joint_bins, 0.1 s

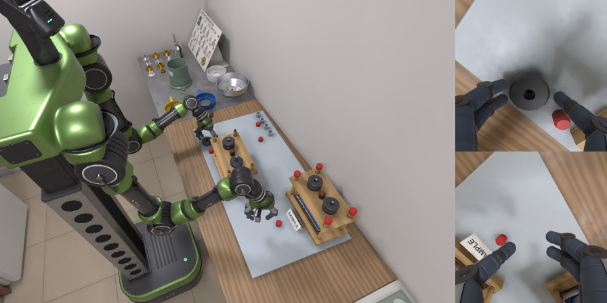R joints 14 5 121 -12 -87 -165, 500 -349 131, 0 0 -100, -85 53 0, 41, tips 0 -30 146, 12 29 147, -12 28 146. L joints 8 -3 113 34 -88 125, 473 212 38, 0 0 -100, 60 -80 0, 63, tips 0 40 145, 12 -40 146, -12 -40 147. Torso joints 616. Base. Camera 230 -763 1085, 22 61 -76, 92 -38 -4

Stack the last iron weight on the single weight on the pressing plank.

128 128 128 128 128 128 84 128 128 128 128 128 128 128 128 128 128 128 127 128 129 128 108 128 127 128 128 129 128 128 129 128 128 128 128 128
